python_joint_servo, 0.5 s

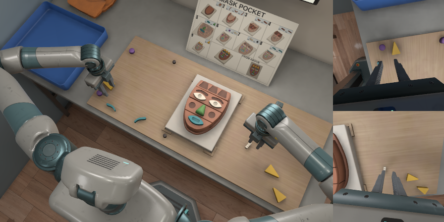R joints 76 51 -83 121 -100 91 84, 506 -246 85, 0 0 -100, -25 -97 0, 25. L joints 89 77 -103 129 81 -80 -37, 426 403 79, 0 0 -100, 100 0 0, 41. Torso joints 696. Base. Camera 66 -211 1264, 30 26 -92, 51 -86 -8
right.servo_j([1.326, 0.888, -1.450, 2.118, -1.737, 1.593, 1.469])
right.gripper.move(0.025)
left.servo_j([1.561, 1.341, -1.791, 2.259, 1.419, -1.390, -0.639])
left.gripper.move(0.041)
torso.move(0.696)
base.move(0.000, 0.000, 0.000)

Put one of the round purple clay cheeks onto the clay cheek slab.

right.servo_j([1.326, 0.887, -1.450, 2.116, -1.738, 1.594, 1.468])
left.servo_j([1.514, 1.471, -1.800, 2.212, 1.387, -1.346, -0.807])
